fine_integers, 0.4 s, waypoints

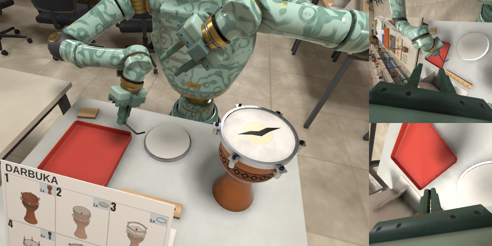R 422 -186 175, 35 -21 -91, -79 46 -41, 5. L 409 -21 416, 0 -71 -71, -1 71 -71, 40. Base. Camera 894 113 732, -68 -13 -72, -24 97 5
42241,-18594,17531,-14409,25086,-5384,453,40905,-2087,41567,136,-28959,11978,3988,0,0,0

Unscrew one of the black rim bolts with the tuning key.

44507,-14749,21754,-19727,19060,-4851,0,40881,-2091,41583,143,-28961,11980,3988,18,-7,2
